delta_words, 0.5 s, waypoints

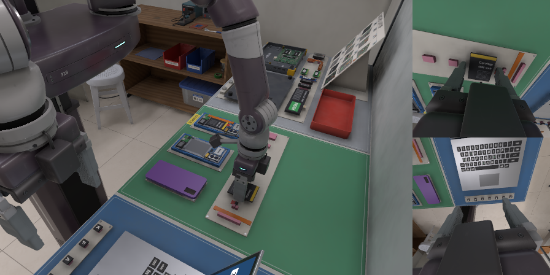R -186 296 214, 0 100 0, -37 0 -93, 94. L 114 530 452, -1 100 0, -46 0 -89, 68. Base. Camera 1362, 2 63 78, 100 -2 0

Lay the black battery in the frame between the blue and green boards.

R right 0 L down 6 away 1 tipright 1 B500500500
